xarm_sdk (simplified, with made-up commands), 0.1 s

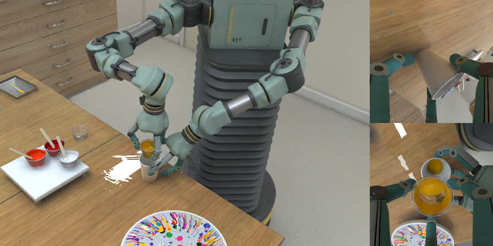R 483 -355 150, -7 -7 -100, 19 98 -9, 59, tips 0 -36 146, 33 19 146, -32 18 146. L 459 -338 50, 8 -68 -73, 90 -26 34, 69, tips 0 43 147, 35 -20 147, -39 -22 146. Camera 1423 -353 935, -80 8 -59, 7 100 5
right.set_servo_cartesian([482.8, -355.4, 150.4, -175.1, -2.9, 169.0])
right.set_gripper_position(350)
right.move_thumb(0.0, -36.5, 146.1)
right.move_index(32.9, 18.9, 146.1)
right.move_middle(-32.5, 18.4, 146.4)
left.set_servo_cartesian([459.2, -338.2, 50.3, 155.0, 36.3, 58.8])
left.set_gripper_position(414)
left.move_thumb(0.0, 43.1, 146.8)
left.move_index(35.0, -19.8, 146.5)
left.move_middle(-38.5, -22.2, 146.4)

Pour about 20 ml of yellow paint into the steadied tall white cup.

right.set_servo_cartesian([482.9, -355.3, 150.5, -175.1, -2.9, 169.0])
right.set_gripper_position(261)
right.move_thumb(0.0, -31.7, 145.1)
right.move_index(26.3, 15.0, 144.8)
right.move_middle(-26.5, 15.0, 145.2)
left.set_servo_cartesian([459.2, -338.2, 50.4, 155.0, 36.3, 58.8])
left.set_gripper_position(325)
left.move_thumb(0.0, 40.5, 146.5)
left.move_index(35.6, -20.3, 146.4)
left.move_middle(-35.8, -19.1, 146.1)
